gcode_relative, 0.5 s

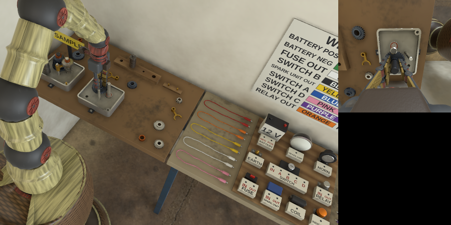R 501 104 83, 0 0 -100, -99 -11 0, 25. Base. Camera -192 -467 1169, 56 18 -81, 50 -85 16

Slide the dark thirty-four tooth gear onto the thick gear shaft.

G91 G1 X0.5 Y0.5 Z-14.9 A-0.1 B0.1 C0.0 S35.3
